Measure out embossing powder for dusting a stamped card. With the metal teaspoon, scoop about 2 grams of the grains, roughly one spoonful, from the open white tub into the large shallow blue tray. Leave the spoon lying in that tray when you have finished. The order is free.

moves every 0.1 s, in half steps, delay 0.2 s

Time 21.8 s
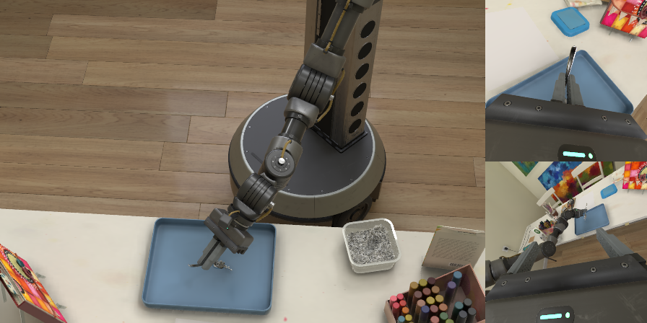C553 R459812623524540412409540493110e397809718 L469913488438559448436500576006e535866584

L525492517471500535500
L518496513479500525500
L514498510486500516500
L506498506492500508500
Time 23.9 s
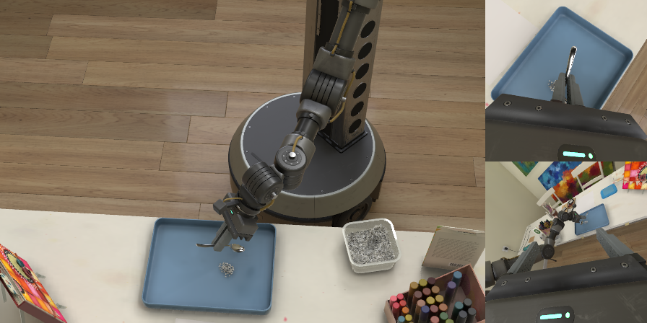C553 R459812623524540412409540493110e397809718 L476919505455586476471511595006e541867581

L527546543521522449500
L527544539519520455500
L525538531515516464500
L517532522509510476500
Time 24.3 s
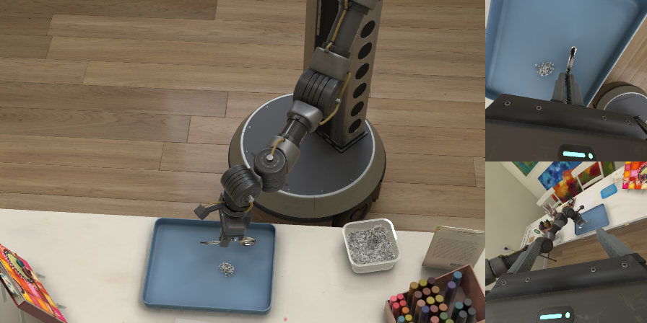C553 R459812623524540412409540493110e397809718 L480928513482598492488506599006e537861575

L508524512504504488500
L502516504502502496500
L500510502
hold
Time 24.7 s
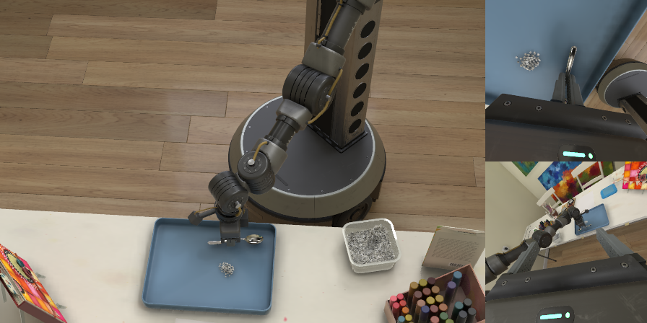C553 R459812623524540412409540493110e397809718 L484934517499600500496500600006e532853571

hold
L500500500
hold
hold
L500500500500500500520
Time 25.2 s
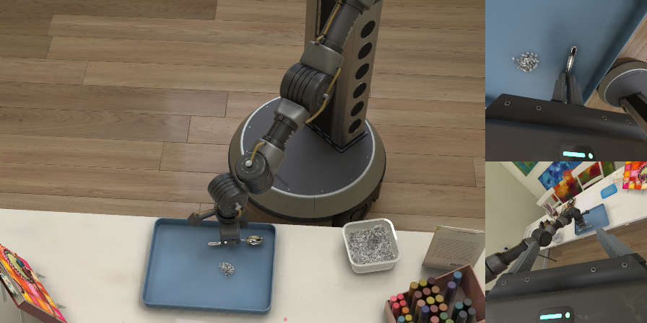C553 R459812623524540412409540493110e397809718 L484936517500600500496500600006e531851570

hold
hold
hold
hold
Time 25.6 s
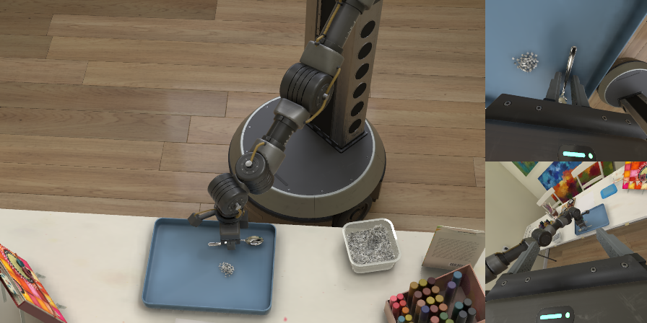C553 R459812623524540412409540493110e397809718 L484936517500600500496500600026e531851570

hold
L500494500
L502486502
L506470502
L512450502
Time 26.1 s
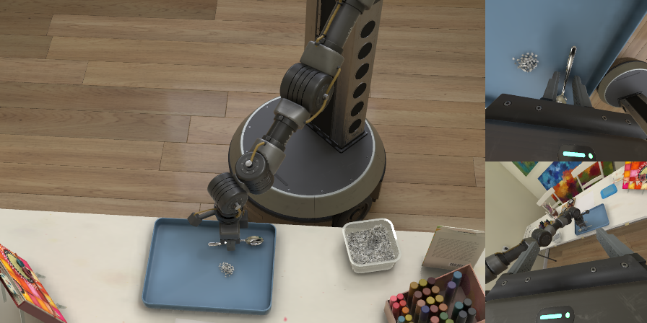C553 R459812623524540412409540493110e397809718 L484935517500600500496500600026e531851570

L520430501500500500540
L526418501500500500540
L526426501500500500540
L522444499500500500540
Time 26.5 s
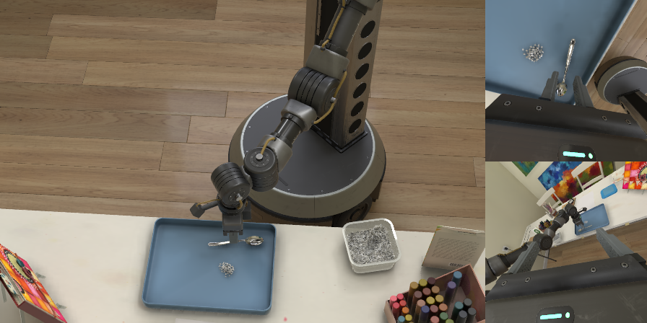C553 R459812623524540412409540493110e397809718 L487922518500600500496500600044e536859574

L514470502502500498540
L506486500502500498537
hold
L500498500500500500500
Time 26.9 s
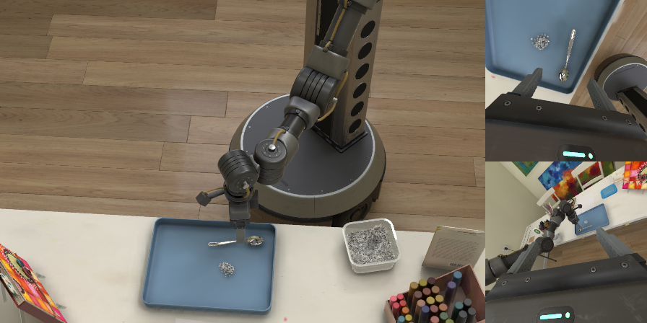C553 R459812623524540412409540493110e397809718 L490915518500600500496500600095e536861576

hold
hold
hold
hold
